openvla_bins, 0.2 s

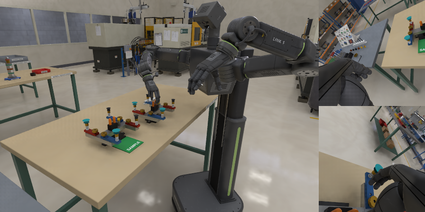R -30 -35 1162, 0 93 37, 47 33 -82, 55, tips 12 7 105, 20 74 105, 5 74 105, -8 34 55, -18 33 50. L 145 -54 624, 0 93 36, 97 -9 22, 81, tips 13 10 103, 18 -89 104, 3 -89 105, -11 -90 102, -24 -88 86. Base. Camera 521, 0 -93 -36

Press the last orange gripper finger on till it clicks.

116 109 145 128 148 136 191 128 128 128 128 128 128 128 128 128 128 128 128 128 128 128 129 128 128 128 128 128 255 128 128 128 128 128 128 128 128 128 128 128 128 128 128 128 128 128 128
